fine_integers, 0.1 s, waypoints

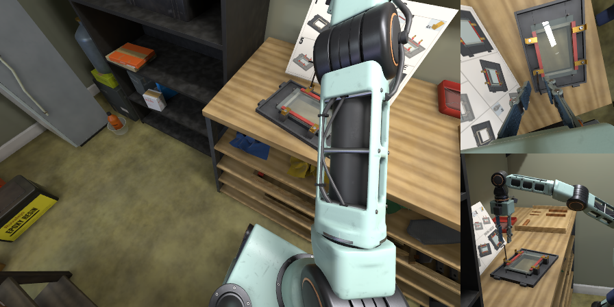R 632 204 1050, 0 0 -100, -98 18 0, 35. Base. Head 30 58. Camera -21 170 1391, 46 27 -85, 51 -86 0
63166,20371,104996,-20156,24080,-5,3490,0,0,0,5298,10136

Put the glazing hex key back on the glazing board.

63166,20371,105796,-20116,24148,32,2801,-2,27,0,5362,10165
